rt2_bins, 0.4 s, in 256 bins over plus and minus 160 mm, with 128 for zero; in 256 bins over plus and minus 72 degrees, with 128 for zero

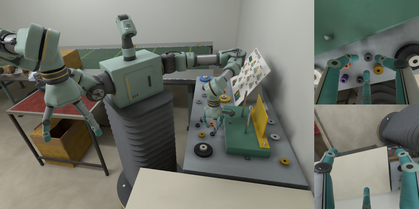R 381 -357 404, 0 0 -100, 0 100 0, 142, tips 0 -82 147, 71 41 147, -71 41 147. L 370 257 59, 2 7 -100, 80 -60 -3, 45, tips 0 31 146, 26 -15 147, -26 -15 146. Base. Camera 895 -372 736, -73 42 -54, 55 83 -10

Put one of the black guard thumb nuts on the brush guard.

0 128 128 128 128 128 128 0 128 128 128 128 128 128 128 128 128 128 127 124 128 128 126 175 128 128 128 128 128 128 128 128 128 128 128 128
